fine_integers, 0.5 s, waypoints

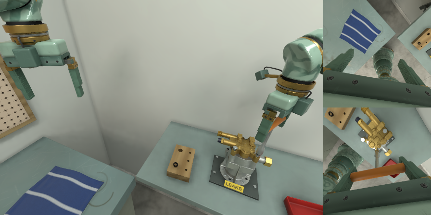R 442 -354 1129, -1 0 -100, 46 -89 -1, 104. L 516 221 1239, 0 0 -100, 0 -100 0, 110. Base. Camera 149 -10 1412, 84 -9 -54, -11 -99 0
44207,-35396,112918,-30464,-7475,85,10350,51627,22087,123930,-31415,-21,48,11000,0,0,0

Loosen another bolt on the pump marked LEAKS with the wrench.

44163,-35403,112961,-29881,9698,120,9320,51627,22113,123924,-31416,-21,48,11000,2,2,0
